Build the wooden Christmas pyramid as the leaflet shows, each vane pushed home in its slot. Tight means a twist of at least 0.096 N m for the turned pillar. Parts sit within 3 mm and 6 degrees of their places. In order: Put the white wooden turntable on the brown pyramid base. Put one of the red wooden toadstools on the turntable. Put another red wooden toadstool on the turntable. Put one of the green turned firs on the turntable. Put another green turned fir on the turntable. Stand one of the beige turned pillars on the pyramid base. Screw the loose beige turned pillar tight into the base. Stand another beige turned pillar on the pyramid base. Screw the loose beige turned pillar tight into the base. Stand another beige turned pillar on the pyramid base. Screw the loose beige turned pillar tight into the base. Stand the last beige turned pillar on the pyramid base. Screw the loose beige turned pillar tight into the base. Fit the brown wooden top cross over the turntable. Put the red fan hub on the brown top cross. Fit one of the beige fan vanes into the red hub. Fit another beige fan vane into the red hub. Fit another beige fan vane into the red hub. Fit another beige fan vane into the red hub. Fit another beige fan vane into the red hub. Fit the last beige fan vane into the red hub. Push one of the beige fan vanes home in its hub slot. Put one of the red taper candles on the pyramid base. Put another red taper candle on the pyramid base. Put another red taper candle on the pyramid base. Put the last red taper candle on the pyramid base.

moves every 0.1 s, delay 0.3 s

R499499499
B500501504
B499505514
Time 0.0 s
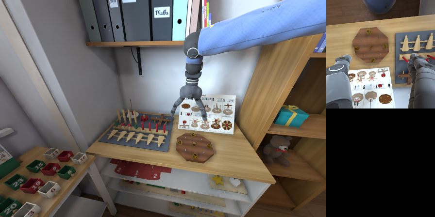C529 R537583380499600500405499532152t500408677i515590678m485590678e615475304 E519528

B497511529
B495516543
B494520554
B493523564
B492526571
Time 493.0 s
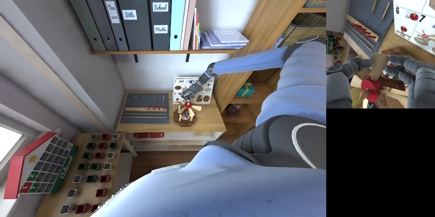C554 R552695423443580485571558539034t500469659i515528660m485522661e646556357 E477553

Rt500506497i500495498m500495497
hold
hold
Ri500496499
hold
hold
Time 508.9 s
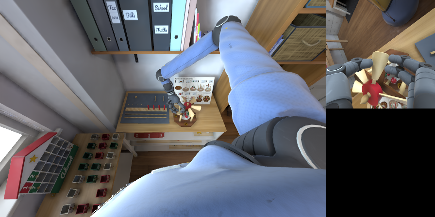C554 R536696381539582458435557550032t500470659i515528661m485521661e575548392 E477553

R497498497
hold
hold
R500499498
hold
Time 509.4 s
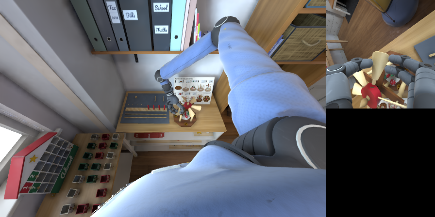C554 R534696379539582458435557550032t500470659i515528661m485521661e574549392 E477553

hold
R493498493
R487496487e492501502
R484492484499499501500e492497502
R485486484498499502500
R486483484497499503500
R487480485497500503500
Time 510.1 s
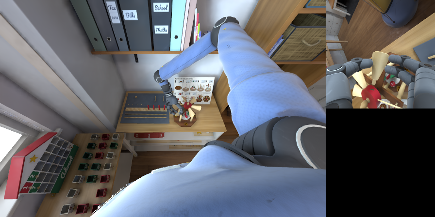C554 R532696377539582458435557550032t500470659i515528661m485521661e572549392 E477553

R490485487497500502500
R493490492498500501500
R503500502
R512509510499500500500
R516514514
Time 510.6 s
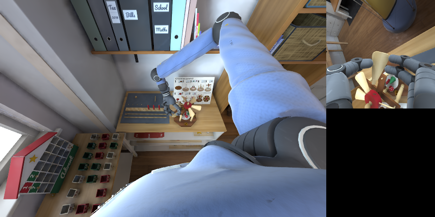C554 R525688370536582455431556546032t500470659i515528661m485521661e573545392 E477553

R515513514e502505501
R513508511
R510504508
R507502506
R506500505
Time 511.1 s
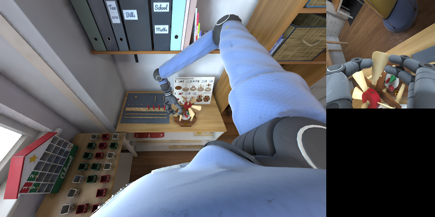C554 R529692374536581453431557545032t500470659i515528661m485521661e575547392 E477553

R506499505
R506499504
R504499502i500489495
hold
R500498499
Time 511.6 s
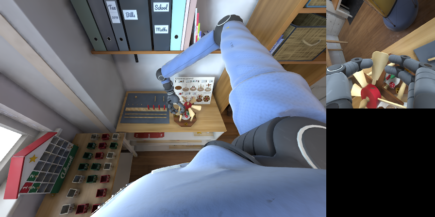C554 R534694379536581454431556545032t500470659i515528661m485521661e576548391 E477553

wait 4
R499498499
R499498500
R500498500
R501498500
R501498500
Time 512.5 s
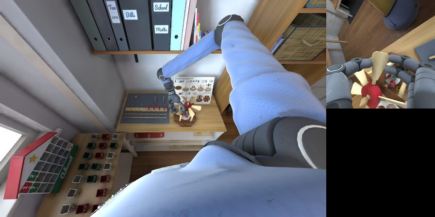C554 R536694380536581454431556545032t500470660i515528661m485521661e577547391 E477553

R501499500
R501499500
hold
R500498500
R501498500
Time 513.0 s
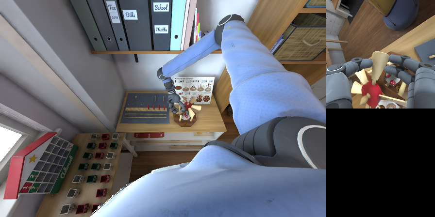C554 R536694381536581454431556545032t500470660i515528661m485521661e577547391 E477553

R501499500
R501499500
R501499500
R501498500500500501500
R501498500
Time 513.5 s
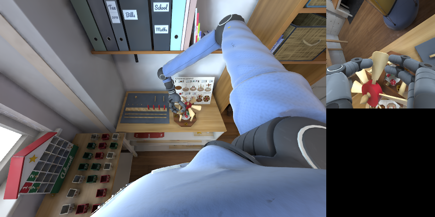C554 R537694381536581454431556545032t500470660i515528661m485521661e577547391 E477553

R502498501
R502498501499500500500
R503498500499499501500
R503498500
R504498501500500501500
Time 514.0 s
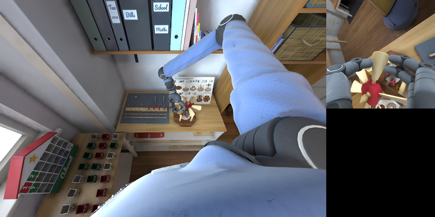C554 R538694382535581454431556545032t500470660i515528661m485521661e579547391 E477553

R504498501500500501500
R504499501501500501500
R503499501501500501500
hold
R501498500
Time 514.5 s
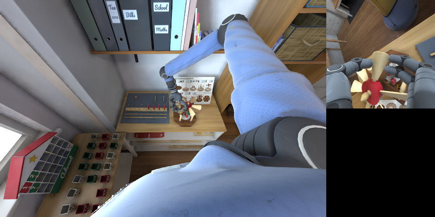C554 R540694383534581453429555544032t500470660i515528661m485521660e581547391 E477553

R499498498
R499499498
hold
hold
hold
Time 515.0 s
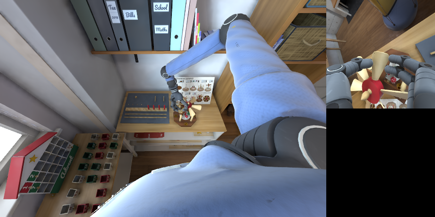C554 R540694384533582454429554545032t500470660i515528661m485521661e582546390 E477553

hold
R499498496
R498498494
R498498495
hold
hold
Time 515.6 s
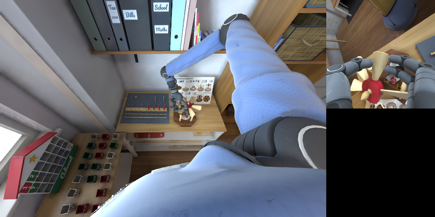C554 R540694383533582454429554545032t500470660i515528661m485521661e582547390 E477553

hold
hold
hold
hold
R499498498
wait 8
R499499498
hold
hold
hold
hold
hold
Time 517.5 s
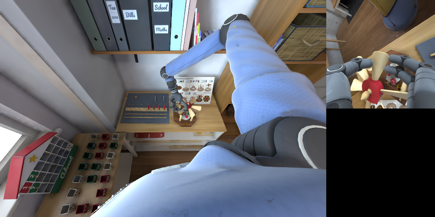C554 R540694382533582454429554545032t500470660i515528661m485521661e582547390 E477553

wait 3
R500498499
R500498500
R501498501
Rt500509496i500492496m500495498
Rt500503499i500497499m500498500
Rt500499500i500501500m500501500
Rt500498500i500502500m500502500
Rt500496500i500504500m500504500
Rt500493500i500508502m500512500
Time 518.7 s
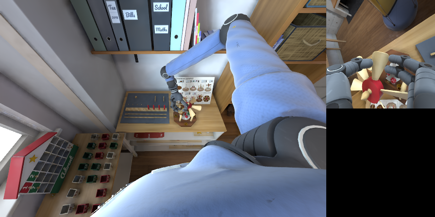C554 R540693383533582453429554545032t500470660i515528661m485521661e582546390 E477553

Rt500495499i500506500m500512499
Ri500503499
Rt500500499
R498496500
R496493500
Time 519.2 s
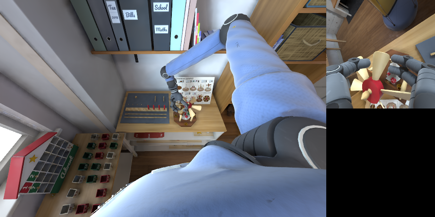C554 R540693383533582454429554545048t500463659i515535661m485532660e582546390 E477553

R494491501
R494491501
R495493500
hold
hold
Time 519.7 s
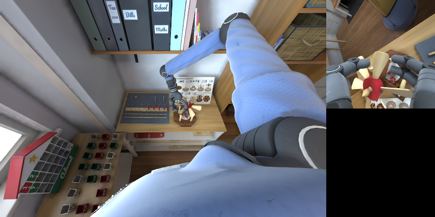C554 R538691384533582454429554545048t500464658i515535660m485535660e582545390 E477553

hold
R497495499500499502500
R493492498499497504500
R489492497497492507500
R486493495495488510500
R483493493494484513500e495496500
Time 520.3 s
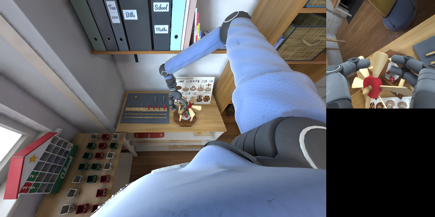C554 R537689384532583454427553544048t500464658i515535660m485535660e582544390 E477553

R481494492494481515500e496495500
R480494492494481516500e497494500
R481492492494482515500
R484493493495485513500
R487495494496487511500
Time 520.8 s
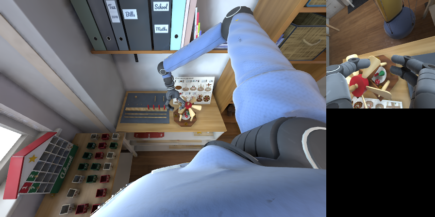C554 R529686382527585454409538517048t500464658i515535660m485535660e581541390 E477553

R489496496497489509500
R491496496498492507500
R495497497499496504500
R498498498
R499498499500500501500
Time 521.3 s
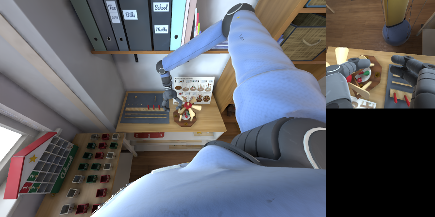C554 R521684379521586453402518490048t500464658i515535660m485535660e581538390 E477553

hold
R500499499500500500500t500500501m500500501
R500499498t500494507i500507507m500507507
Rt500479516i500524516m500524516
Rt500463519i500543518m500543518
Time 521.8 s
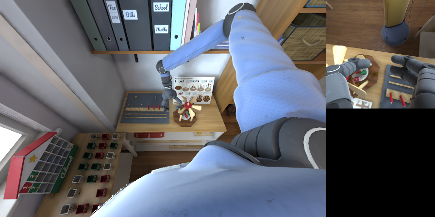C554 R520684379519586453402515488049t500464658i515535660m485535660e582538390 E477553

Rt500456512i500546511m500546511
Rt500469504
Rt500480498i500515499m500514499
Rm500504499
hold
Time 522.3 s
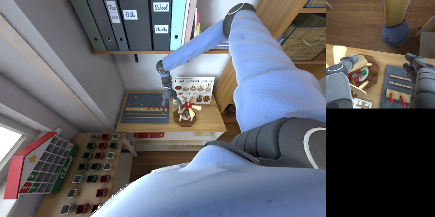C554 R520684379519586453402515488139t500421679i515582679m485583680e582538390 E477553

Rt500503500i500496500m500496500
R498498500502497502500t500512500i500488500m500488500e506507499
R497498501504494505500e514511497
R497499502505491507500t500509499i500490499m500490499
R496499502506488508500t500507499i500490499m500490499
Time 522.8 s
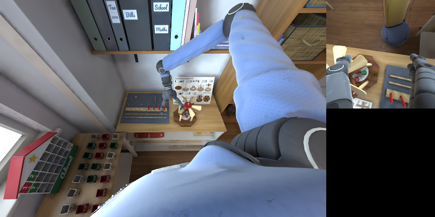C554 R520684379519586454402515487152t500411677i515588679m485587679e582538390 E477553

R492500502506485509500t500506500i500489500m500489500e510502498
R490501501506484510500t500506500i500488500m500489500e517510497
R491503501505482510500t500507500i500488500m500488500e514512497
R490504501504481510500t500507500i500488500m500489500e507507498
R489506500503481509500t500508500i500488500m500488500e501503500
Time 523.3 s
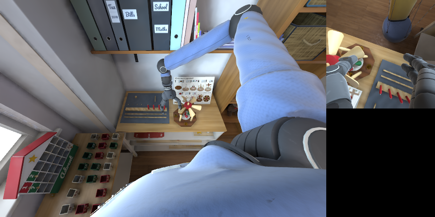C554 R517684381515593466405504468122t500426677i515570678m485569678e588540388 E477553

R488506500502481509500t500508500i500488500m500488500e504508500
R487507499501480509500t500509500i500488500m500488500e506517499
R488509500500480508500t500509500i500488500m500488500e502517500
R489510501499480508500t500509500i500488500m500488500e498511501
R488508502499480508500t500509500i500488500m500488500
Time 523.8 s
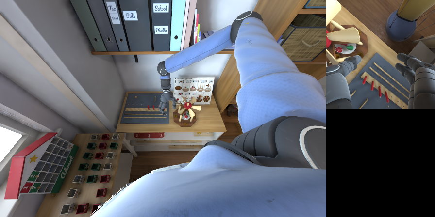C554 R512689382509596475423491437093t500437677i515552678m485552678e592545388 E477553

R489510503499480508500t500509500i500488500m500488500
R490510504499480507500t500511500i500488500m500488500
R492510506499480507500t500512500i500488500m500488500
R493510508499481508500t500512500i500495500m500495500
R494511510499481509500t500513500i500495500m500495500
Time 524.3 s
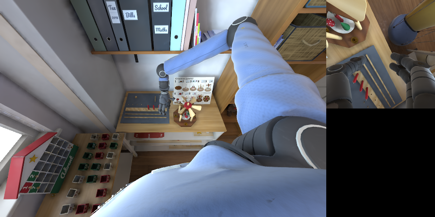C554 R506694384504597476453480414061t500450677i515534678m485534678e590549388 E477553

R495511511499480508500t500513500
R496510513499480508500t500502500i500498500m500498500e503516499
R497510515500480509500t500504499i500495499m500495499e504515499
R500511516500481510500t500505500i500499500m500499500e503510500
R499509518500481510500t500507498i500497499m500497499e503513499
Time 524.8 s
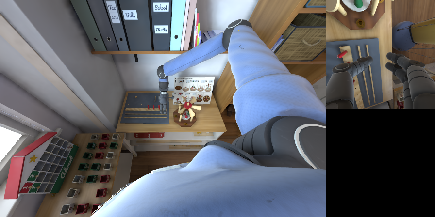C554 R503700390500597474490474404033t500469677i515525678m485525678e587551389 E477553

R502514517500481510500t500511497i500494498m500494498e508523497
R503513519500481511500t500502500i500501500m500501500
R504512521500481512500t500499501
R505513522500482513500
R506512523500483514500
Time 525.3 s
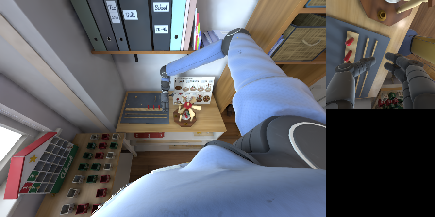C554 R503707399492596472529475408020t500478675i515520677m485520677e590559388 E477553

R507513522501483515500
R508513522501484515500
R509514522501484515500e503524497
R508513522502484515500
R508514519502484515500
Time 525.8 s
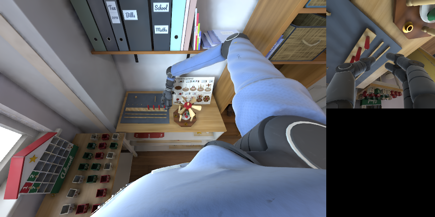C554 R506715411479592467562486423025t500475676i515523678m485523678e591563387 E477553

R505512517503485514500
R505512514503485512500
R503510512503486510500
R501508509503487508500e483516501
R500507506504489507500e488518501
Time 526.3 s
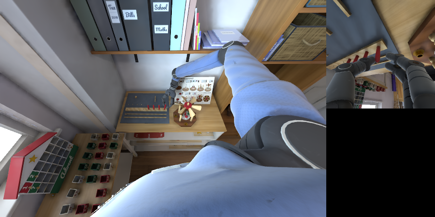C554 R509722422466586461583507445026t500474677i515523678m485523678e590572387 E477553

R500506503503490505500
R500504502503492504500
R498503501503493503500
R499502500502495502500
R498500500501496501500e490508499
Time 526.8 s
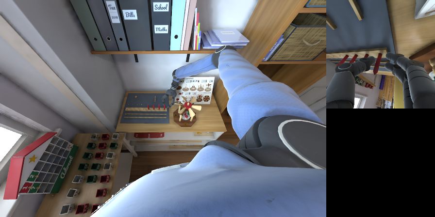C554 R510727427464583457591521465026t500474676i515523678m485523678e584577387 E477553

R499500499
R499500498501499500500e495510500
R500499499e497508499
Re496507500
hold
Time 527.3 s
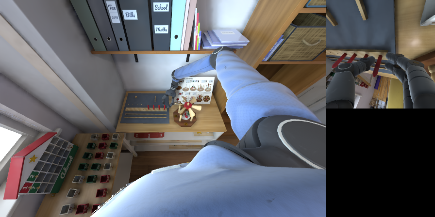C554 R510728427465583457593525472026t500474676i515523678m485523678e581579387 E477553

hold
hold
hold
hold
hold
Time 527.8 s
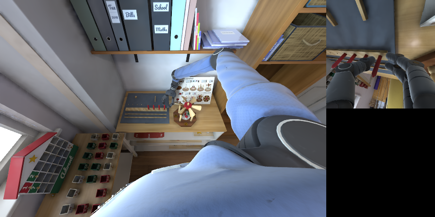C554 R510728427465583457593525472026t500474676i515523678m485523678e582580387 E477553

hold
hold
hold
hold
hold
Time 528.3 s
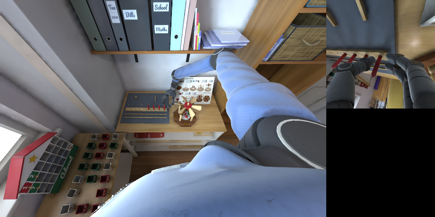C554 R510728427465583457593525472026t500474676i515523678m485523678e582580387 E477553

hold
hold
hold
R495499494
R492499491
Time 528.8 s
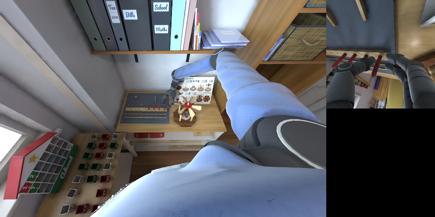C554 R510728427465583457593525472026t500474676i515523678m485523678e582580387 E477553

R491499490
R493499491500500501500
R496500494
R498500496t500504500i500497500m500496500
Rt500505500i500496500
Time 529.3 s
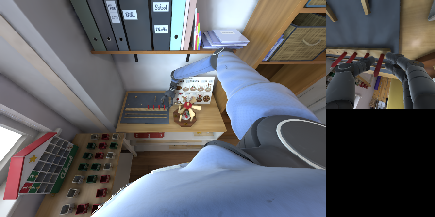C554 R507728425465583457593525472026t500474676i515523678m485523678e582580387 E477553

Ri500496500m500496500
Rt500505500i500496500m500496500
Rt500505500i500496500m500496500
Rt500505500i500496500m500496500
Rt500505500i500496500m500496500
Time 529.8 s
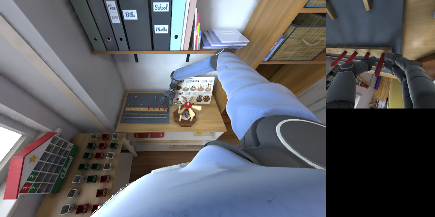C554 R506729424464583457593526472018t500479676i515519678m485519678e583580387 E477553

R500498499t500505500i500496500m500496500
Rt500499500i500496500m500501500
Rt500499500i500496500m500501500
Ri500496500
Ri500496500
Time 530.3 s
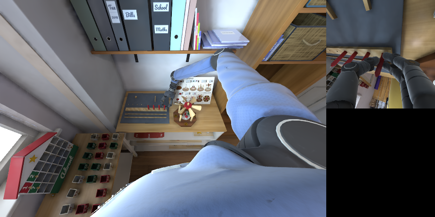C554 R506729424464583457593526472007t500485677i515514678m485515678e583580387 E477553

Rt500501500i500499500m500499500
Rt500505498i500498499m500496499
Rt500508497i500496498m500493498
Rt500510496i500494497m500491497
hold
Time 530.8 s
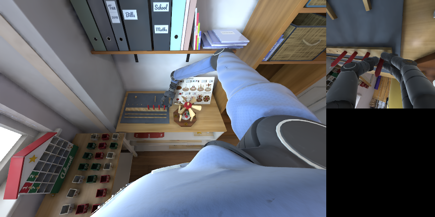C554 R506729424464583457593526472006t500484677i515509678m485516678e583580387 E477553

hold
R500497498m500490497
R500493498i500499500m500490496
R500489499
R500487500499499501500
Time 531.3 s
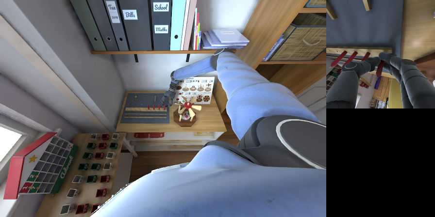C554 R506729424464583457593526472000t500488675i515504675m485516678e583580387 E477553

R501486500499499502500
R505485503502500502500
R512485507505501501500
R523487511507503500500
R535490515508504499500
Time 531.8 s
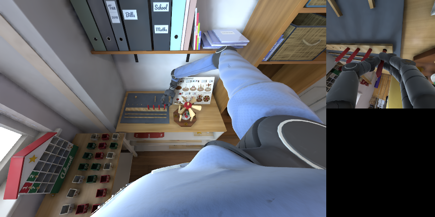C554 R507723424463582457592527473000t500488675i515504675m485516678e584578387 E477553

R549493514505504501500
R559496510500503503500
R564499503498503503500
R561499498498502503500
R555498494498502502500
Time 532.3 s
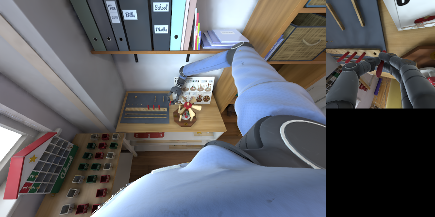C554 R524719431460586467591531471000t500488675i515504675m485516678e600572383 E477553

R547497493498501501500
R538498493498500499500
R529498493497499498500e500507499
R518498494496498496500e489509505
R508499494495498494500e481509507
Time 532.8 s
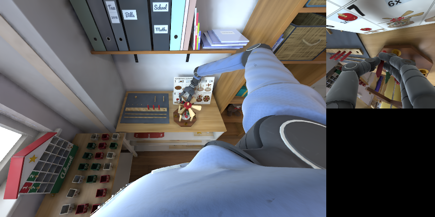C554 R553719430455583466588534467000t500488675i515504675m485516678e616570376 E477553

R497498492e486507506
R492498490e494507502
R492497489500499499500e498506500
R493498491t500506498m500489496e496504501
R496499494e495503501
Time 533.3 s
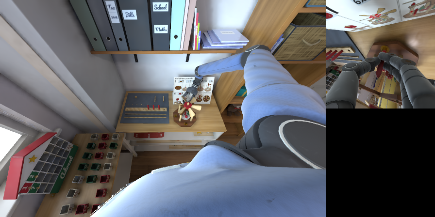C554 R559719427461583460591526467000t500488675i515504675m485516678e616572376 E477553

Re494504502
R499498499
hold
hold
hold
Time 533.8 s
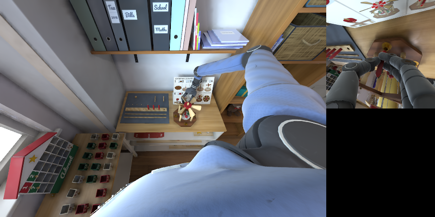C554 R557719425462583460591526467000t500488676i515504675m485515678e617572376 E477553

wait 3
R500500499
R500502500499500499500
R500503501498500498500
R500502501498500498500
R500501500
R500500499
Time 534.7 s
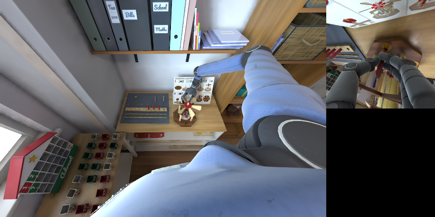C554 R557719425462583459591525467000t500488676i515504675m485515678e616573376 E477553

R500500498
R500500498
R499500498
R499500499
Ri500499500m500488495
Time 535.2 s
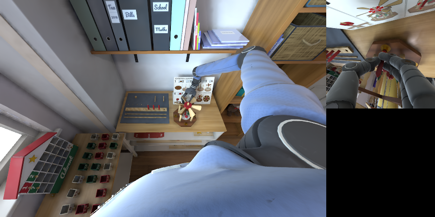C554 R558721425464583458591523467000t500488676i515504675m485515678e613574377 E477553

R500499499
R500499498
hold
hold
hold
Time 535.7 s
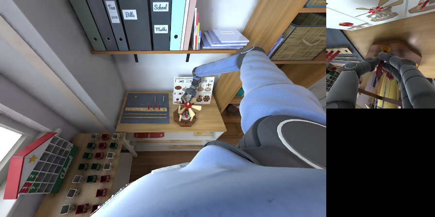C554 R557722426464583458591523467000t500488676i515503675m485515678e612574378 E477553

R499499499
R499501499
R499502498
R500502498
R500503498
R500503498
